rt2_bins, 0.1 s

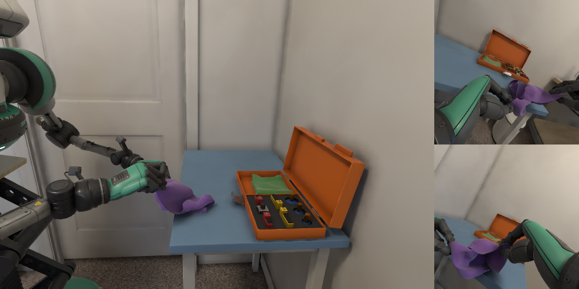R 507 -57 866, 64 45 -62, 63 14 76, 0, tips 15 37 125, 24 49 125, 8 49 127, -10 43 56, -22 42 51. L 494 73 803, 28 -89 -37, -96 -23 -17, 0, tips 14 -36 125, 23 -47 125, 7 -48 126, -10 -43 56, -22 -42 51. Base. Camera 581 -645 1175, 12 94 -31, 99 -12 3

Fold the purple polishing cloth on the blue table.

0 128 128 128 128 129 128 255 128 128 128 128 128 128 128 128 128 128 128 128 128 128 128 128 128 128 128 128 128 255 128 128 128 128 128 128 128 128 128 128 128 128 128 128 128 128 128 128
